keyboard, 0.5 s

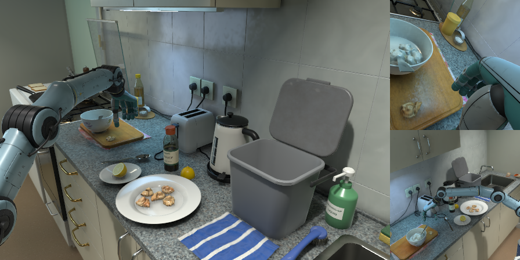R -330 471 1279, -5 100 1, 19 0 98, 76, tips 18 9 148, 25 102 149, 5 103 149, -15 103 145, -33 106 130. Camera 599, 0 38 93, 100 0 0

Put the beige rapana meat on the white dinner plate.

> a24 f31 w8 q1
